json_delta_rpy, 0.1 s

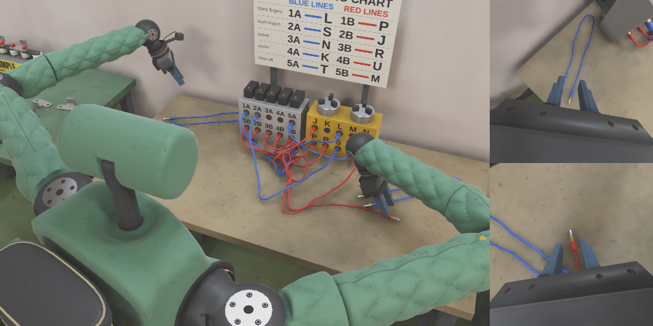R 772 -202 43, 7 -50 -87, -99 -13 0, 34. L 784 635 180, 32 -27 -91, -64 -76 0, 27. Base. Camera -256 -527 1076, 58 49 -65, 62 -78 -3

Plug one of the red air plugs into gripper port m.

{"right": {"position": {"x": -0.1, "y": -1.4, "z": -3.7}}}
